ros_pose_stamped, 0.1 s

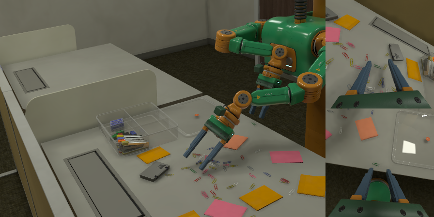R 274 32 31, 47 3 -88, 8 -100 0, 39. L 630 189 38, 78 1 -63, 34 -85 41, 50. Camera 1131 1105 668, -38 -84 -40, -89 45 -10
right_pose: {position: {x: 0.2744, y: 0.0323, z: 0.0312}, orientation: {x: -0.969, y: -0.037, z: -0.245, w: 0.008}}
right_gripper: {position: 0.0392}
left_pose: {position: {x: 0.6305, y: 0.1890, z: 0.0382}, orientation: {x: 0.868, y: 0.249, z: 0.414, w: 0.115}}
left_gripper: {position: 0.0496}

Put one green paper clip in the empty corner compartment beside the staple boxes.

right_pose: {position: {x: 0.2786, y: 0.0349, z: 0.0320}, orientation: {x: -0.963, y: -0.108, z: -0.247, w: 0.028}}
right_gripper: {position: 0.0362}
left_pose: {position: {x: 0.6304, y: 0.1890, z: 0.0383}, orientation: {x: 0.868, y: 0.249, z: 0.414, w: 0.114}}
